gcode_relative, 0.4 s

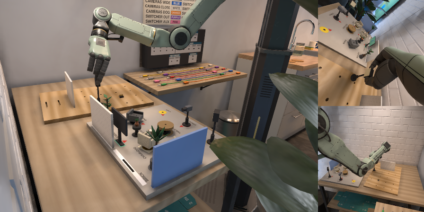R 541 408 146, 18 19 -96, -62 78 4, 15, tips 20 32 148, 20 80 150, 8 52 79, -13 50 71. Base. Camera 60 1111 397, 27 -88 -40, -95 -32 5

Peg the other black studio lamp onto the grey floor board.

G91 G1 X-39.8 Y-12.1 Z2.6 A0.0 B0.0 C-15.8 S0.2
M100 (middle) 0.0 1.4 -2.9
M100 (ring) 0.0 0.8 -2.4
